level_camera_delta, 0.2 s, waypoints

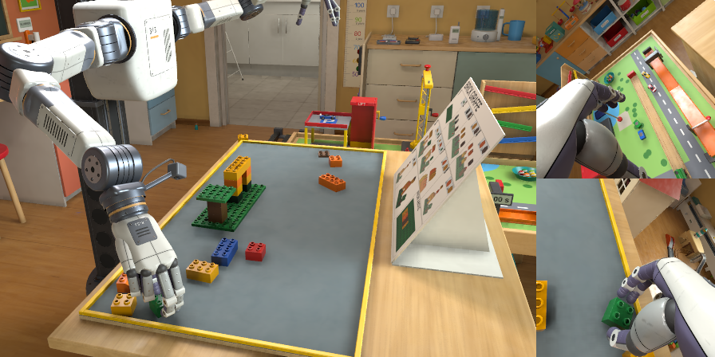R -175 486 637, 0 100 0, 59 0 -81, 39, tips 15 20 125, 24 74 126, 7 74 125, -10 40 66, -22 39 59. L 154 179 1655, 0 100 0, -97 0 25, 96, tips 15 12 123, 21 -106 124, 4 -106 125, -13 -107 122, -28 -104 102. Camera 517, -1 40 91, 100 1 0

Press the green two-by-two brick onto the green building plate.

R500500500500500500475t500508500i500490500m500491500r500500499l500500499 L500501500
